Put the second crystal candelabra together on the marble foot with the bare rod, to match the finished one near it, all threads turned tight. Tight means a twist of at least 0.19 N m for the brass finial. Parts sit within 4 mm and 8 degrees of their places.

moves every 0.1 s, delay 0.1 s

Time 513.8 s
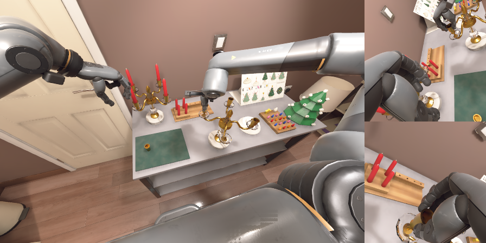C550 R530602356506600501511499599020t517528623i525564624m506566624r486543556e600520297 L444567330501600502430502428039t517481624i526425625m506425625r487460567e377543242 E484550

R500504500
R500505500
R500504500
R501503499
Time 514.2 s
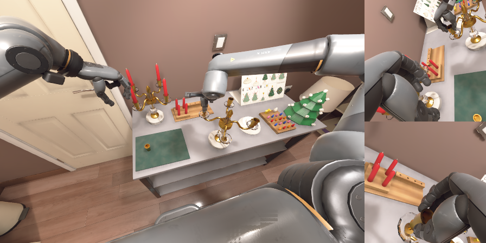C550 R530604356506600501511498599020t517528623i525564624m506566624r486543556e600520298 L444567330501600502430502428039t517481624i526425625m506425625r487460567e377543242 E484550

R500503499
R500503499
R500504500
R500505500
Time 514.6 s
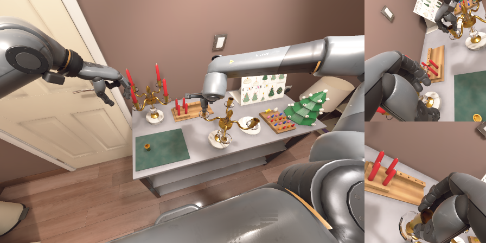C550 R530606356506600501511499599020t517528623i525564624m506566624r486543556e599521299 L444567330501600502430502428039t517481624i526425625m506425625r487460567e378543242 E484550

R500505500
R500504500
R500504500
R500505500
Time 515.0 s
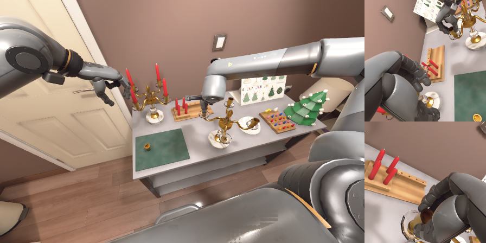C550 R530608356506600501511499599020t517528623i525564624m506566624r486543556e599521299 L444567330501600502430502428039t517481624i526425625m506425625r487460567e377543242 E484550

R501505500
hold
R500499500
hold
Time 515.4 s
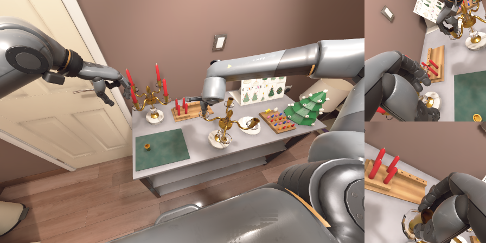C550 R530609356506600501511499599020t517528623i525564624m506566624r486543556e599521300 L444567330501600502430502428039t517481624i526425625m506425625r487460567e378543242 E484550

R500500500
hold
hold
hold
Rt501511497i500495499m500494498
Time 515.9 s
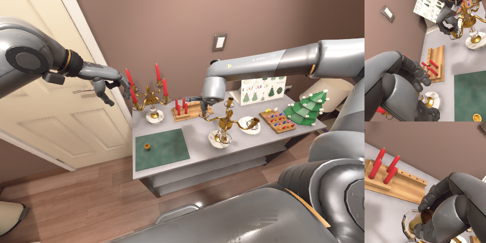C550 R530609356506600501511498599020t517528623i525564624m506566624r486543556e599521300 L444567330501600502430502428039t517481624i526425625m506425625r487460567e378543242 E484550

Rt500503500i500499500m500498500
Rt500499500i500501500m500501500
Rt500499500i500501500m500501500
Rt500499500i500502500m500502500
Rt500498500i500503500m500502500
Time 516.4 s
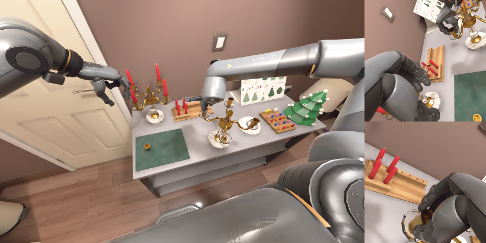C550 R530609356506600501511498599024t517526624i525565624m506568625r486543556e599521300 L444567330501600502430502428039t517481624i526425625m506425625r487460567e378543242 E484550

Rt500493500i501507500m500507500r500499503
Rt500492499i501508500m500508499r500498506
Rt500494500m500505500r500498508
Ri500504500
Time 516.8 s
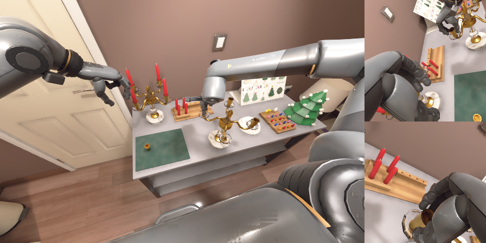C550 R530609356506600501511499599038t517520623i526573624m506575624r487541560e599521300 L444567330501600502430502428039t517481624i526425625m506425625r487460567e378543242 E484550

Rr500500504
Rr500500503
hold
hold
R500498500
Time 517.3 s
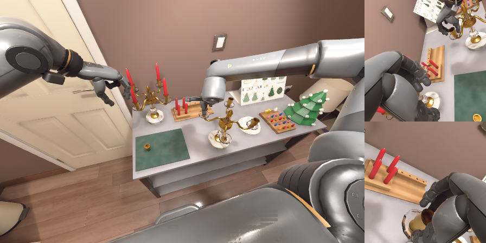C550 R530609356506600501511499599041t516518624i526575624m506576625r487540566e599521300 L444567330501600502430502428039t517481624i526425625m506425625r487460567e378543242 E484550

R500490500
R499483499
R497481498500499500500
R491485498500497500500
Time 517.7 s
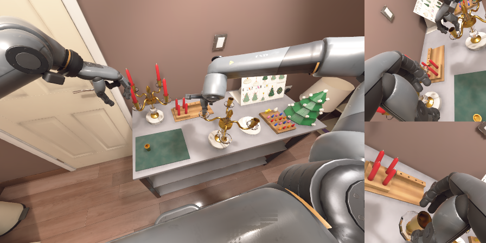C550 R530604356506600501511498599041t516518624i526575624m506576625r487540567e600520298 L444567330501600502430502428039t517481624i526425625m506425625r487460567e377543242 E484550

R480494496500496501500
R470504493500495501500
R461513490500494501500
R455519488500494501500
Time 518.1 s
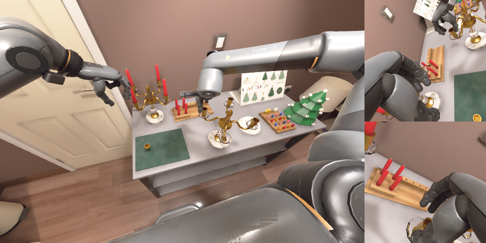C550 R520603353505600501504498600041t516518624i526575624m506576625r487540567e593520304 L444567330501600502430502428039t517481624i526425625m506425625r487460567e377543242 E484550

R455522486500494501500e462503526
R456523485500494501500e461506524
R457524485501494501500
R457525484500494501500
